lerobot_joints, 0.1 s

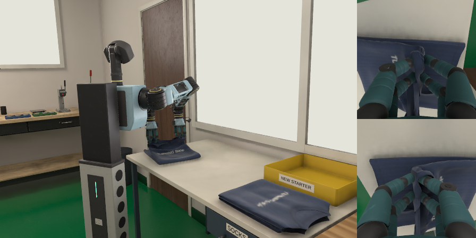R joints 105 18 -130 78 -66 68 -3, 519 -142 94, -8 -10 -99, -63 -77 13, 0, tips 19 -9 131, 19 7 132, -19 7 132, -19 -9 132. L joints 92 18 -107 107 -88 68 138, 359 -17 94, -8 -10 -99, 63 77 -13, 1, tips 19 17 129, 19 -1 129, -19 -5 131, -19 11 130. Torso joints 715. Base. Camera -1159 -978 532, 88 44 -16, 45 -89 -3
{"right_j1.pos": 104.7, "right_j2.pos": 18.5, "right_j3.pos": -129.8, "right_j4.pos": 77.6, "right_j5.pos": -66.5, "right_j6.pos": 67.8, "right_j7.pos": -3.0, "right_grip.pos": 0, "right_thumb_x.pos": 18.9, "right_thumb_y.pos": -8.9, "right_thumb_z.pos": 131.0, "right_index_x.pos": 18.6, "right_index_y.pos": 7.2, "right_index_z.pos": 132.0, "right_middle_x.pos": -18.6, "right_middle_y.pos": 7.0, "right_middle_z.pos": 131.6, "right_ring_x.pos": -18.6, "right_ring_y.pos": -8.6, "right_ring_z.pos": 131.6, "left_j1.pos": 91.7, "left_j2.pos": 18.2, "left_j3.pos": -107.5, "left_j4.pos": 106.7, "left_j5.pos": -88.5, "left_j6.pos": 67.7, "left_j7.pos": 138.0, "left_grip.pos": 1, "left_thumb_x.pos": 18.8, "left_thumb_y.pos": 16.7, "left_thumb_z.pos": 129.4, "left_index_x.pos": 18.6, "left_index_y.pos": -0.6, "left_index_z.pos": 129.4, "left_middle_x.pos": -18.6, "left_middle_y.pos": -5.3, "left_middle_z.pos": 131.2, "left_ring_x.pos": -18.6, "left_ring_y.pos": 11.4, "left_ring_z.pos": 130.4, "t1.pos": 715.4, "forward.pos": 0.0, "left.pos": 0.0, "turn_left.pos": 0.0}

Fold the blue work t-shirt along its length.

{"right_j1.pos": 103.1, "right_j2.pos": 17.3, "right_j3.pos": -127.7, "right_j4.pos": 74.9, "right_j5.pos": -67.4, "right_j6.pos": 71.3, "right_j7.pos": -3.1, "right_grip.pos": 0, "right_thumb_x.pos": 18.7, "right_thumb_y.pos": 19.9, "right_thumb_z.pos": 112.2, "right_index_x.pos": 18.6, "right_index_y.pos": -35.3, "right_index_z.pos": 97.1, "right_middle_x.pos": -18.6, "right_middle_y.pos": -32.5, "right_middle_z.pos": 98.9, "right_ring_x.pos": -18.6, "right_ring_y.pos": 32.5, "right_ring_z.pos": 98.8, "left_j1.pos": 91.2, "left_j2.pos": 20.0, "left_j3.pos": -106.9, "left_j4.pos": 106.7, "left_j5.pos": -87.3, "left_j6.pos": 67.0, "left_j7.pos": 135.8, "left_grip.pos": 0, "left_thumb_x.pos": 18.6, "left_thumb_y.pos": -8.5, "left_thumb_z.pos": 115.8, "left_index_x.pos": 18.6, "left_index_y.pos": 33.3, "left_index_z.pos": 99.5, "left_middle_x.pos": -18.6, "left_middle_y.pos": 33.9, "left_middle_z.pos": 98.3, "left_ring_x.pos": -18.6, "left_ring_y.pos": -27.6, "left_ring_z.pos": 101.9, "t1.pos": 715.1, "forward.pos": 0.0, "left.pos": 0.0, "turn_left.pos": 0.0}
